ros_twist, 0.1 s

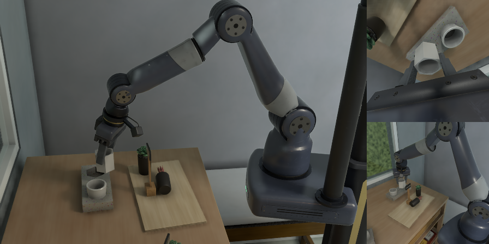R 591 159 978, 27 -4 -96, 17 98 0, 51. Camera 221 1263 1682, 11 -88 -46, -99 -14 2

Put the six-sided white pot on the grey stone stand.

twist: {linear: {x: 0.127, y: -0.105, z: -0.090}, angular: {x: 0.00, y: 0.00, z: 0.00}}
gripper: {position: 0.048}
